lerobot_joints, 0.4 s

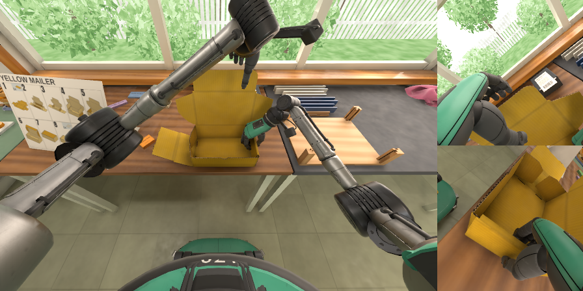R joints 40 25 -27 82 64 -91 -66, 508 -148 806, 0 -11 -99, -1 99 -11, 5, tips 16 39 123, 21 58 125, 4 58 124, -12 58 121, -28 57 109. L joints 75 4 -56 96 15 -96 53, 564 -81 1095, 32 -1 -95, -94 9 -32, 73, tips 15 -2 124, 21 -91 125, 4 -91 125, -13 -91 122, -28 -92 108. Torso joints 255. Base. Head 0 45. Camera 128 -1 1300, 62 0 -79, -1 -100 0
{"right_j1.pos": 40.3, "right_j2.pos": 24.8, "right_j3.pos": -27.3, "right_j4.pos": 81.6, "right_j5.pos": 64.0, "right_j6.pos": -91.0, "right_j7.pos": -65.8, "right_grip.pos": 5, "right_thumb_x.pos": 15.8, "right_thumb_y.pos": 38.6, "right_thumb_z.pos": 122.9, "right_index_x.pos": 21.1, "right_index_y.pos": 58.3, "right_index_z.pos": 124.6, "right_middle_x.pos": 3.7, "right_middle_y.pos": 58.4, "right_middle_z.pos": 124.3, "right_ring_x.pos": -12.2, "right_ring_y.pos": 58.5, "right_ring_z.pos": 121.4, "right_little_x.pos": -27.7, "right_little_y.pos": 56.9, "right_little_z.pos": 108.7, "left_j1.pos": 74.7, "left_j2.pos": 4.0, "left_j3.pos": -55.5, "left_j4.pos": 95.7, "left_j5.pos": 15.0, "left_j6.pos": -96.3, "left_j7.pos": 53.4, "left_grip.pos": 76, "left_thumb_x.pos": 15.1, "left_thumb_y.pos": -2.5, "left_thumb_z.pos": 124.2, "left_index_x.pos": 21.3, "left_index_y.pos": -90.9, "left_index_z.pos": 125.4, "left_middle_x.pos": 3.9, "left_middle_y.pos": -90.6, "left_middle_z.pos": 125.2, "left_ring_x.pos": -12.6, "left_ring_y.pos": -91.2, "left_ring_z.pos": 121.7, "left_little_x.pos": -27.8, "left_little_y.pos": -92.3, "left_little_z.pos": 108.2, "t1.pos": 254.5, "forward.pos": 0.0, "left.pos": 0.0, "turn_left.pos": 0.0, "pan.pos": -0.4, "tilt.pos": 45.4}

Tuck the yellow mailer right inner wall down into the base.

{"right_j1.pos": 40.2, "right_j2.pos": 24.8, "right_j3.pos": -27.4, "right_j4.pos": 81.5, "right_j5.pos": 63.8, "right_j6.pos": -90.9, "right_j7.pos": -65.8, "right_grip.pos": 0, "right_thumb_x.pos": 17.8, "right_thumb_y.pos": 53.5, "right_thumb_z.pos": 117.0, "right_index_x.pos": 20.1, "right_index_y.pos": 51.4, "right_index_z.pos": 121.4, "right_middle_x.pos": 4.1, "right_middle_y.pos": 52.6, "right_middle_z.pos": 121.6, "right_ring_x.pos": -12.3, "right_ring_y.pos": 56.6, "right_ring_z.pos": 120.7, "right_little_x.pos": -27.7, "right_little_y.pos": 56.6, "right_little_z.pos": 108.7, "left_j1.pos": 72.8, "left_j2.pos": 3.4, "left_j3.pos": -58.8, "left_j4.pos": 89.9, "left_j5.pos": 9.7, "left_j6.pos": -92.0, "left_j7.pos": 58.2, "left_grip.pos": 76, "left_thumb_x.pos": 15.1, "left_thumb_y.pos": -2.6, "left_thumb_z.pos": 124.2, "left_index_x.pos": 21.2, "left_index_y.pos": -90.0, "left_index_z.pos": 125.2, "left_middle_x.pos": 3.9, "left_middle_y.pos": -90.7, "left_middle_z.pos": 125.2, "left_ring_x.pos": -12.6, "left_ring_y.pos": -91.1, "left_ring_z.pos": 121.6, "left_little_x.pos": -27.6, "left_little_y.pos": -91.8, "left_little_z.pos": 108.3, "t1.pos": 253.6, "forward.pos": -0.1, "left.pos": -0.1, "turn_left.pos": 0.0, "pan.pos": -0.4, "tilt.pos": 45.4}
